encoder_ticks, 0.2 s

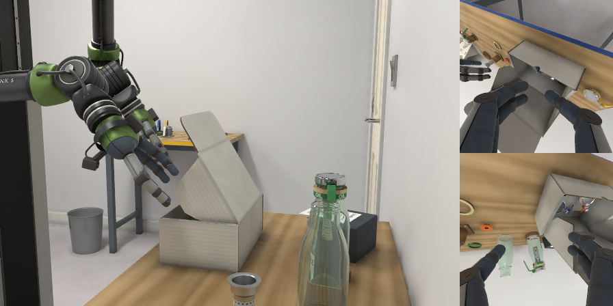R joints -6 -29 123 -30 -56 -76, 424 -190 182, 58 33 -74, -32 93 16, 100, tips 0 -59 145, 12 58 147, -12 58 147. L joints -57 -36 128 -34 -86 -11, 310 59 186, 64 -42 -64, 5 86 -51, 26, tips 0 22 145, 12 -21 146, -12 -21 147. Torso joints 776. Base. Camera 736 -912 362, -26 95 -16, 97 26 0
1974,1716,3450,1705,1410,1186,100,0,-59,145,12,58,147,-12,58,147,1400,1642,3499,1658,1067,1924,26,0,22,145,12,-21,146,-12,-21,147,776,0,0,2048

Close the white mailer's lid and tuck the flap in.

2024,1908,3399,1840,1221,965,100,0,-59,145,12,58,147,-12,58,147,1385,1644,3553,1787,1047,2021,26,0,23,145,12,-21,147,-12,-21,147,776,0,0,2048
